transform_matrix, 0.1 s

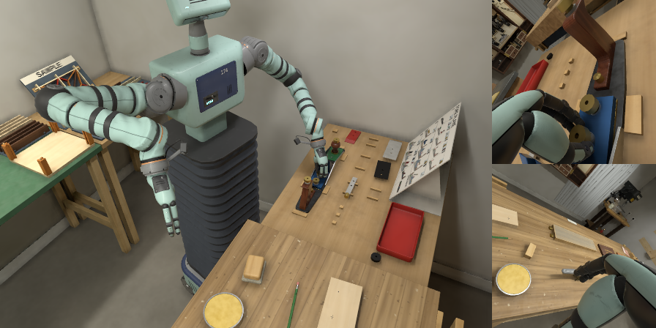R 396 -465 421, 0 0 -100, 87 -50 0, 81, tips 13 -10 103, 18 89 104, 3 90 105. L 345 277 43, 1 1 -100, -90 44 0, 18, tips 14 -23 104, 20 -53 104, 6 -55 105. Base. Camera 972 -768 1081, -55 54 -63, 72 69 -5
right matrix: 0.497 0.868 0.004 0.396 0.868 -0.497 0.003 -0.465 0.005 0.002 -1.000 0.421; gripper: 0.081; thumb: 0.013 -0.010 0.103; index: 0.018 0.089 0.104; middle: 0.003 0.090 0.105
left matrix: -0.442 -0.897 0.006 0.345 -0.897 0.442 0.008 0.277 -0.010 -0.002 -1.000 0.043; gripper: 0.018; thumb: 0.014 -0.023 0.104; index: 0.020 -0.053 0.104; middle: 0.006 -0.055 0.105
base: 0.000 0.000 0.000

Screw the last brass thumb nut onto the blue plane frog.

right matrix: 0.497 0.868 0.003 0.397 0.868 -0.497 0.005 -0.466 0.006 0.000 -1.000 0.420
left matrix: -0.488 -0.873 0.007 0.347 -0.873 0.488 -0.004 0.279 0.000 -0.008 -1.000 0.044; gripper: 0.017; thumb: 0.014 -0.022 0.104; index: 0.020 -0.054 0.104; middle: 0.006 -0.056 0.105
